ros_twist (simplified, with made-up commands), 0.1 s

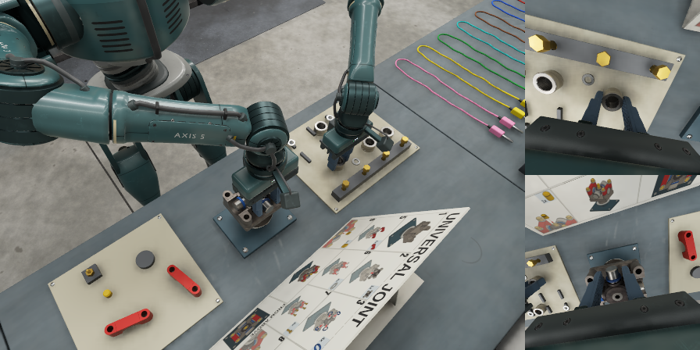R 513 4 125, 5 0 -100, 1 -100 0, 34. L 488 253 24, -1 1 -100, -1 -100 -1, 34. Base. Camera 761 -211 716, -43 35 -83, 62 78 1

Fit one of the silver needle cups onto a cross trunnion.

right_twist: {linear: {x: -0.015, y: 0.007, z: 0.079}, angular: {x: 0.38, y: -0.05, z: 0.87}}
right_gripper: {position: 0.044}
left_twist: {linear: {x: -0.001, y: 0.002, z: 0.146}, angular: {x: 0.00, y: 0.00, z: 0.00}}
left_gripper: {position: 0.028}
cmd_vel: {linear: {x: 0.000, y: 0.000}, angular: {z: 0.00}}
